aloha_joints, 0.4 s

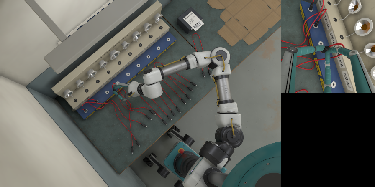R joints 100 50 -89 111 -121 51 -60, 684 -49 123, 67 37 -65, 61 -77 18, 4, tips 0 -17 197, 1 3 199, -5 1 200. Torso joints 230. Base. Camera 381 68 1525, 12 -13 -98, -76 -64 0
[1.745, 0.874, -1.560, 1.946, -2.110, 0.888, -1.052, 0.02, 0.000, -0.017, 0.197, 0.001, 0.003, 0.199, -0.005, 0.001, 0.200, 0.230, 0.000, 0.000, 0.000]

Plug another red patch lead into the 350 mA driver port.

[1.627, 0.817, -1.536, 1.877, -2.317, 0.741, -0.965, 0.29, 0.000, 0.011, 0.186, -0.036, -0.021, 0.174, 0.037, -0.021, 0.173, 0.230, 0.000, 0.000, 0.000]
